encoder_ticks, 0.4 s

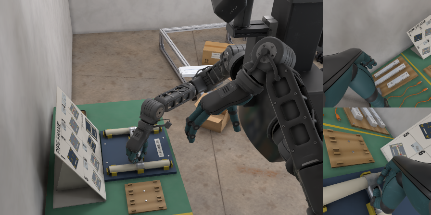R joints 0 48 -24 121 44 -59 -3, 426 -201 797, 0 -1 -100, 76 65 -1, 4, tips 17 33 106, 18 61 107, 6 43 74, -10 41 66. L joints 120 72 -56 135 108 -110 66, 293 246 1296, 0 0 -100, -100 0 0, 96, tips 15 12 123, 21 -106 124, 4 -106 125, -13 -107 122. Torso joints 339. Base. Camera 544 908 1848, -15 -80 -58, -99 17 2
2050,2594,1769,3427,2547,1382,2018,4,17,33,106,18,61,107,6,43,74,-10,41,66,3409,2862,1415,3585,3280,792,2802,96,15,12,123,21,-106,124,4,-106,125,-13,-107,122,339,0,0,2048

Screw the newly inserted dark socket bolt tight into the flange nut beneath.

2050,2593,1768,3424,2546,1384,2017,0,17,33,107,19,53,108,6,43,74,-10,41,66,3409,2862,1415,3585,3280,792,2801,96,15,12,123,21,-106,124,4,-106,125,-13,-107,122,339,0,0,2048
